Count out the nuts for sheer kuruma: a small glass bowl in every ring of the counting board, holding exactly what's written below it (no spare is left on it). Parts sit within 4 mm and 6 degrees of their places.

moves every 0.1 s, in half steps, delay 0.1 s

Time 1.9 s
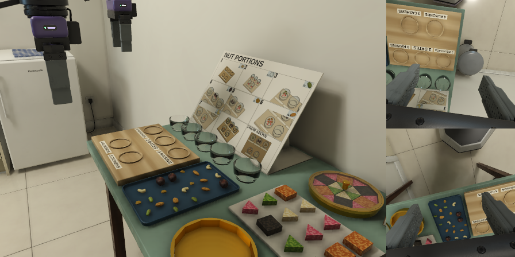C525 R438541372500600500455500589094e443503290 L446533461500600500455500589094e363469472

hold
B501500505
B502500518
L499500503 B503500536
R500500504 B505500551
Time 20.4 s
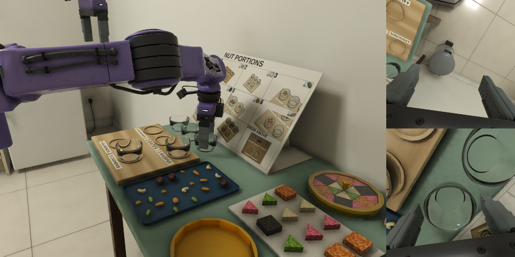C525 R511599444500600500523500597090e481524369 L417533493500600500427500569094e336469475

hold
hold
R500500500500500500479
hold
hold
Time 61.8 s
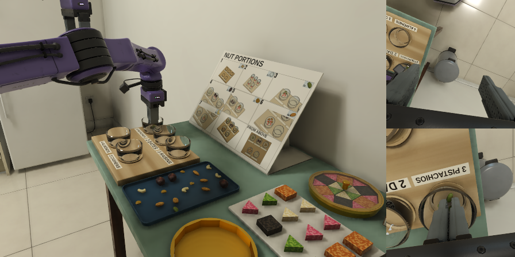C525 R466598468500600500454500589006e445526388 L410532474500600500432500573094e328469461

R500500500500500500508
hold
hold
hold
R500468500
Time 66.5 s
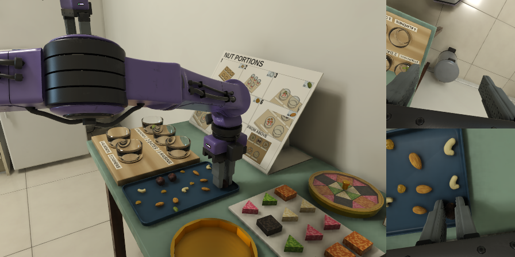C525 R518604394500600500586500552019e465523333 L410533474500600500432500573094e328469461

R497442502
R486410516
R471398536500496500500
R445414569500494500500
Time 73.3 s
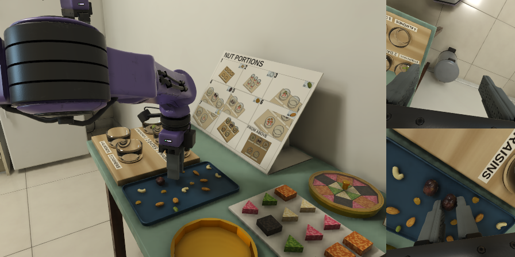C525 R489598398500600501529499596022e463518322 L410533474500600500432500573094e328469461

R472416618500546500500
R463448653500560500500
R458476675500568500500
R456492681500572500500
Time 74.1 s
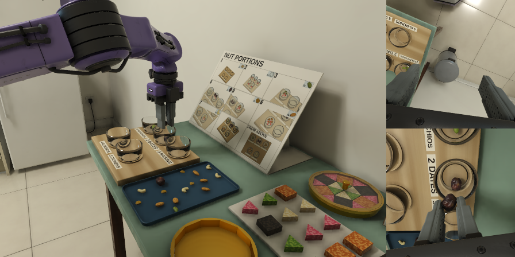C525 R479585442500600499578501562022e460513360 L410533474500600500432500573094e328469461

R492558529
R498564508
R501552502
hold
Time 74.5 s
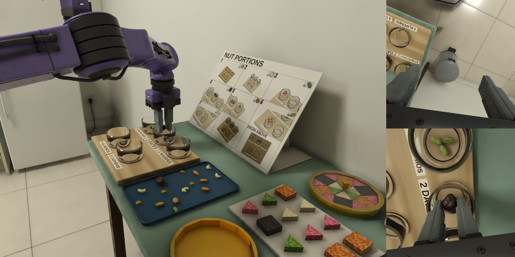C525 R477593447500600500583500556022e458518368 L410532474500600500432500573094e328469461

R500514500500500500500
hold
hold
hold
R500502500500500500510
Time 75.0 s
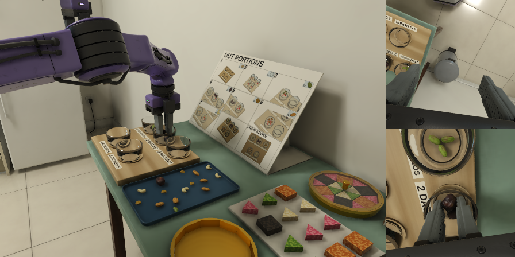C525 R477596447500600500583500556022e458520368 L410532474500600500432500573094e328469461

R500500500500500500506
R500500500
hold
hold
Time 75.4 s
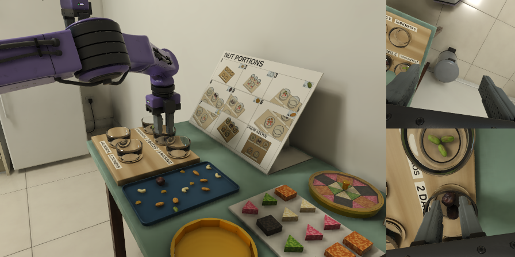C525 R477596447500600500583500555028e458520368 L410533474500600500432500573094e328469461

hold
R500468500
R501436497500498500500
R509406480500486500500
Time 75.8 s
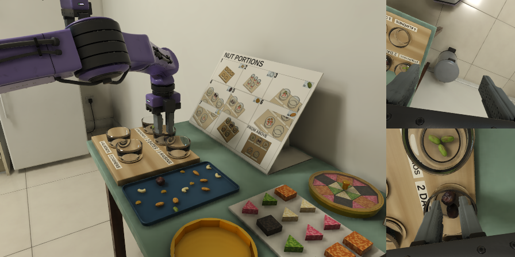C525 R477594447500600500583500556028e458520368 L410533474500600500432500573094e328469461

R519400452500468500500
R539424410500436500500
R555456371498410501500
R567484342498390501500
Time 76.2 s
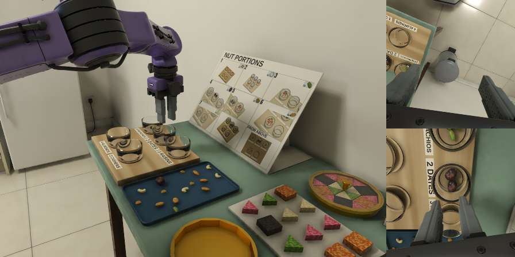C525 R481580439501600500570499571028e459512361 L410533474500600500432500573094e328469461

R573498329498380501500
R572518325498376501500
R570538328498378501500
R561556348497392499500
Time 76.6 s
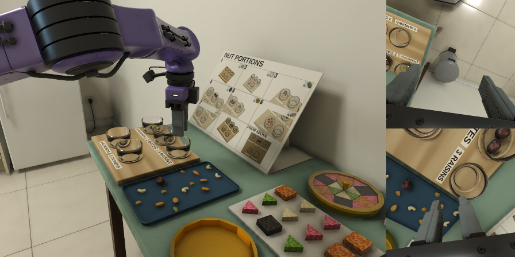C525 R492580413501600501514499599028e463510338 L410532474500600500432500573094e328469461

R549564377497414499500
R532550420497444499500
hold
R504512483498488501500
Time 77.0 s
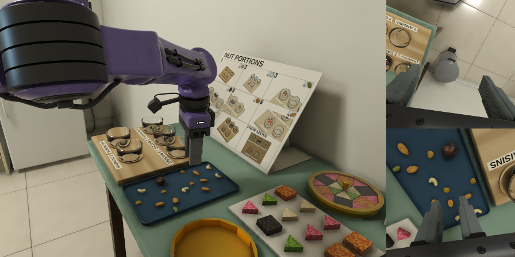C525 R500589395500600501470499596028e462514323 L411532474500600500432500573094e328469461

hold
hold
hold
R502526499500502500493
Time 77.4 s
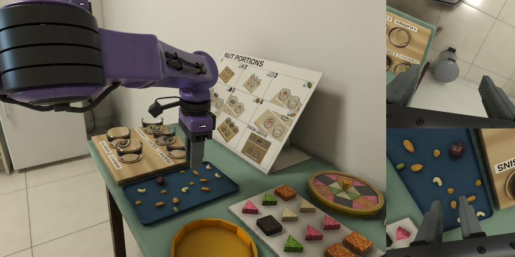C525 R500589394500600500467500595028e462515321 L410533474500600500432500573094e328469461

R501552502
R501576502
R500582500
R500566500
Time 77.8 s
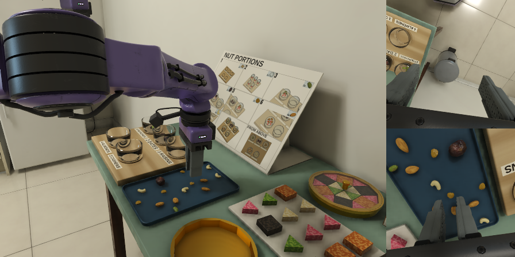C525 R500597394500600500468500595021e463517323 L410532474500600500432500573094e328469461

R500540500
R498518501
hold
hold
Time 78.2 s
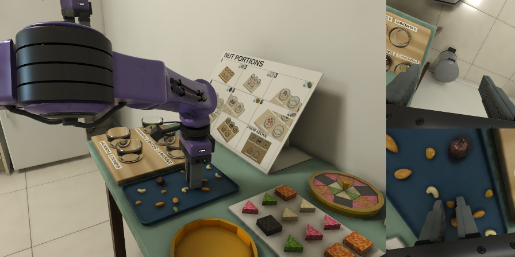C525 R500604394500600500468500595021e464519324 L410532474500600500432500573094e328469461

hold
hold
R500500500500500500489
hold
hold
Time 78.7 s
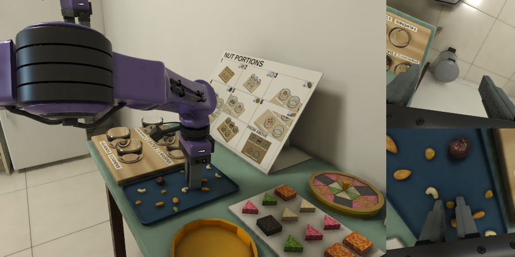C525 R500604394500600500468500595020e464520324 L410533474500600500432500573094e328469461

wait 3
R500472500
R499444503500502500500
R493414519500506500500
R484406541500514500500
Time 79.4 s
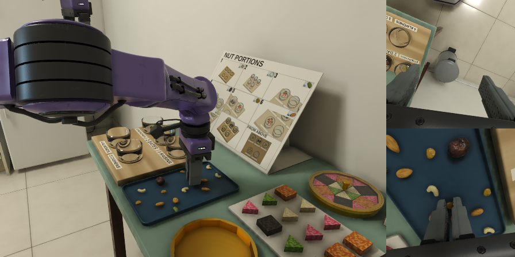C525 R500601394500600500468500595011e464518324 L410533474500600500432500573094e328469461

R470424582500524500500
R458454615500536500500
R449480642500544500500
R445494647500546500500
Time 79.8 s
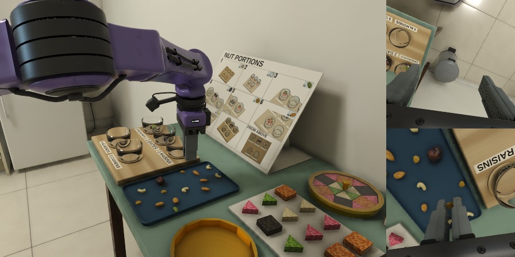C525 R497589404500600501479500598011e463513330 L410532474500600500432500573094e328469461

R454500620500536500500
R466504584500526500500
R482520545
R491540520
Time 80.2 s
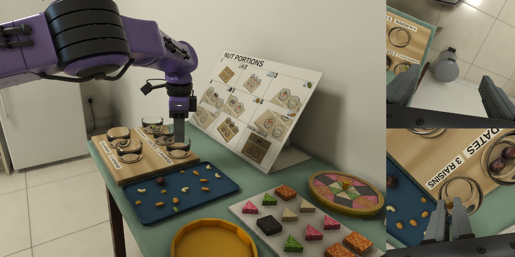C525 R489588424500600499500501600011e463513347 L410533474500600500432500573094e328469461

R498552508
R499556503
R499542503
R500526500
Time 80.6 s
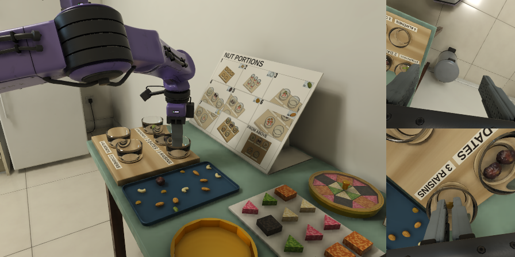C525 R489595427500600499503500600011e463516350 L410533474500600500432500573094e328469461

hold
R499504498
hold
hold
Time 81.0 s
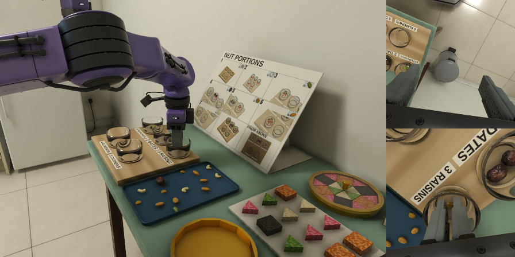C525 R488598427500600500503500600011e463518351 L410532474500600500432500573094e328469461

R500500500
hold
R500500500500500500506
hold
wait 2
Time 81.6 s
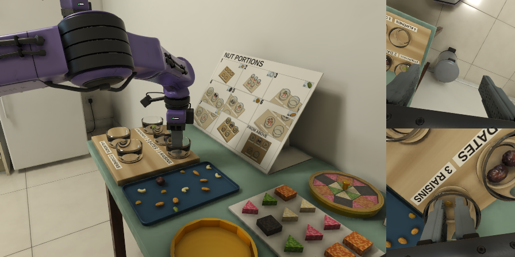C525 R488598427500600500503500600017e463518351 L410533474500600500432500573094e328469461

hold
hold
R500466500
R499432498
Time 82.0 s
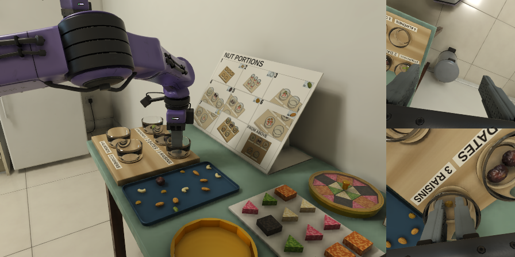C525 R488598427500600500503500600017e463518351 L410533474500600500432500573094e328469461

R498400489500498500500
R493390471500496500500e496458453
R487412425500488500500e498464408
R479448375500478500509
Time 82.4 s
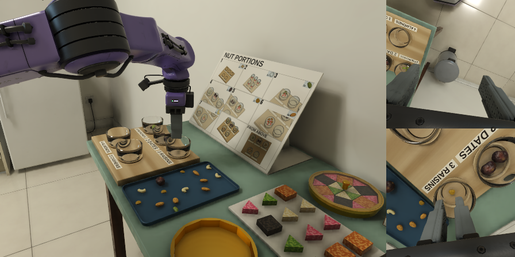C525 R488584424501600500501500600017e463512347 L410533474500600500432500573094e328469461

R474494335498472501500
R469530320498468501500
R468554330499470503500
R470562358499474503500
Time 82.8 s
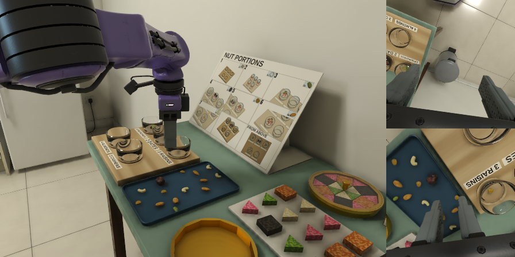C525 R485582400501600500487500599026e462511324 L410532474500600500432500573094e328469461

R477548405499482503500
R486530449
R493514478
hold
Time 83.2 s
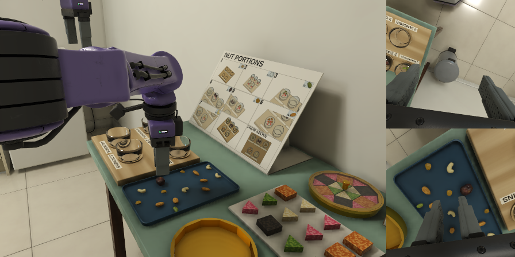C525 R481589385500600501478499597026e458517306 L410532474500600500432500573094e328469461

hold
hold
R499526498499504498493
R497552499499506498500
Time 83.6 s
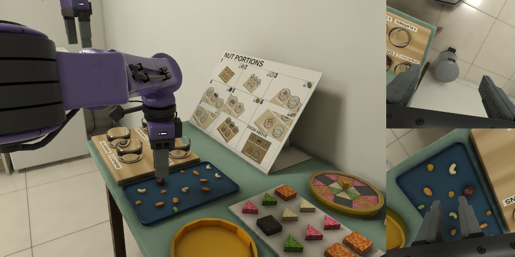C525 R481590385500600500477500597025e457518306 L410532474500600500432500573094e328469461

R497576499500506500500
R498582501
R500566500
R500542500
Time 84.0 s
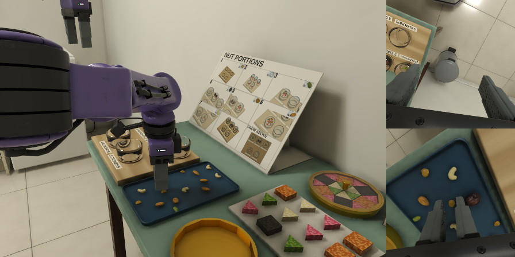C525 R481601385500600500480500598019e459520307 L410533474500600500432500573094e328469461

hold
hold
hold
hold
R500500500500500500490
